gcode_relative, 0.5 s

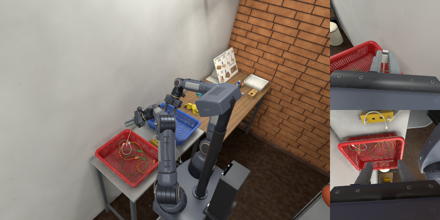R 420 -226 1145, 0 48 -88, -100 0 -1, 56. L 577 5 1106, 60 63 -49, 76 -64 12, 14. Base. Camera -246 674 2157, 46 -60 -66, -76 -65 6

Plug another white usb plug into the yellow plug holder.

T1 G91 G1 X-2.6 Y-0.9 Z6.9 A0.4 B0.0 C-0.1 S56.1
T2 G91 G1 X-68.2 Y-69.1 Z-24.3 A-54.4 B13.0 C-4.4 S0.0
